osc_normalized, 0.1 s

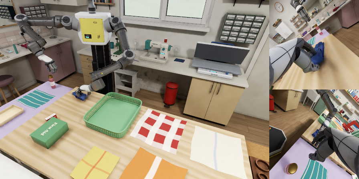R 438 -303 1032, 0 1 -100, 27 96 1, 37, tips 14 24 134, 25 77 135, 7 78 135, -11 78 131. L 590 8 886, -7 -33 -94, 20 92 -34, 42, tips 14 -22 134, 25 -80 135, 6 -81 136, -11 -80 132. Base. Camera 1617 494 1658, -83 -5 -55, -7 100 2

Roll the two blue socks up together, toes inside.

[0.000, 0.000, 0.000, 0.000, 0.000, 0.000, 0.28, 0.000, 0.000, 0.000, 0.000, 0.000, 0.000, 0.000, 0.000, 0.000, 0.000, 0.000, 0.000, -0.002, -0.004, -0.004, 0.000, 0.000, 0.000, 0.32, 0.000, -0.007, 0.000, 0.000, 0.012, 0.000, 0.000, 0.014, 0.000, 0.000, 0.015, 0.000, 0.000, 0.000, 0.000]
